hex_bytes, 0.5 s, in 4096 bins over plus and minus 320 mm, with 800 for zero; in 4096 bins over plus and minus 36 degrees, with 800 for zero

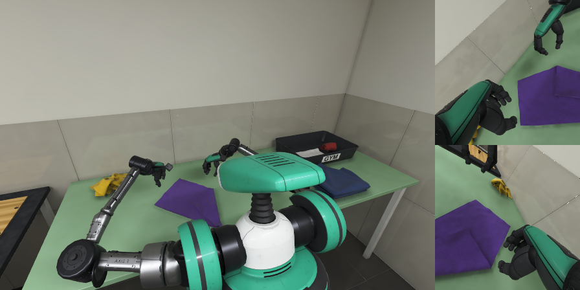R -30 638 930, -6 100 3, -93 -7 36, 30, tips 15 24 124, 21 69 125, 4 69 125, -13 70 121, -27 72 109. L -264 582 784, 0 99 17, -6 17 -98, 33, tips 15 -23 124, 21 -71 126, 4 -71 125, -13 -71 121, -27 -73 109. Base. Camera 774, 0 45 89, 100 -1 0

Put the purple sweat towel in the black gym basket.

7E98A286482D80E7E0AFB8008008008008008008008008008008008008008008008708138BD77D78F41AA84800800800800800800800800800800800800800800800800800800
